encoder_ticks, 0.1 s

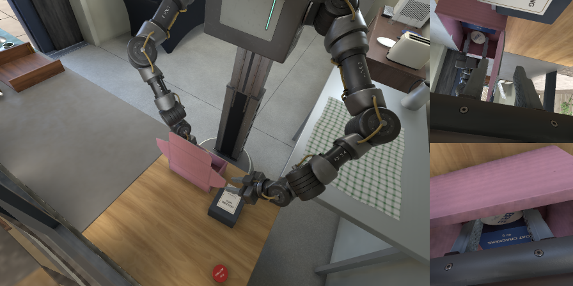R joints 61 5 -125 71 -33 -11 68, 434 -31 32, 2 24 -97, -100 5 0, 54. L joints 59 42 -89 72 -44 29 27, 523 219 194, -4 -74 -67, 100 -4 -1, 37. Torso joints 942. Base. Camera 901 270 895, -57 -23 -79, -50 86 11
2745,2106,631,2851,1674,1920,2817,54,2718,2528,1040,2871,1547,2373,2354,37,942,0,0,2048

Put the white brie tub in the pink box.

2717,2107,658,2819,1666,1918,2781,52,2718,2528,1039,2870,1547,2374,2353,37,941,0,0,2048
